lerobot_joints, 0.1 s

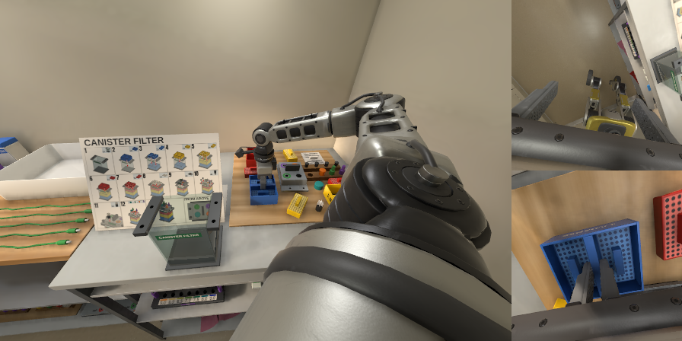R joints 97 86 -117 98 88 -70 -28, 355 -481 58, -1 1 -100, 63 -77 -1, 11. L joints 148 40 -116 101 134 -98 54, 361 179 417, 0 0 -100, 0 -100 0, 110. Torso joints 469. Base. Head -54 38. Camera 91 -70 505, 46 -64 -61, -81 -59 0
{"right_j1.pos": 96.8, "right_j2.pos": 86.1, "right_j3.pos": -117.4, "right_j4.pos": 97.7, "right_j5.pos": 88.1, "right_j6.pos": -69.8, "right_j7.pos": -27.6, "right_grip.pos": 10, "left_j1.pos": 148.4, "left_j2.pos": 40.0, "left_j3.pos": -115.7, "left_j4.pos": 101.1, "left_j5.pos": 134.4, "left_j6.pos": -97.7, "left_j7.pos": 54.0, "left_grip.pos": 100, "t1.pos": 469.0, "forward.pos": 0.0, "left.pos": 0.0, "turn_left.pos": 0.0, "pan.pos": -54.1, "tilt.pos": 37.9}

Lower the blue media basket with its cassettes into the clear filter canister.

{"right_j1.pos": 97.4, "right_j2.pos": 86.6, "right_j3.pos": -116.7, "right_j4.pos": 98.2, "right_j5.pos": 88.0, "right_j6.pos": -71.1, "right_j7.pos": -27.6, "right_grip.pos": 7, "left_j1.pos": 148.5, "left_j2.pos": 40.1, "left_j3.pos": -115.7, "left_j4.pos": 101.1, "left_j5.pos": 134.4, "left_j6.pos": -97.7, "left_j7.pos": 54.0, "left_grip.pos": 100, "t1.pos": 469.0, "forward.pos": 0.1, "left.pos": 0.1, "turn_left.pos": 0.0, "pan.pos": -54.0, "tilt.pos": 37.9}
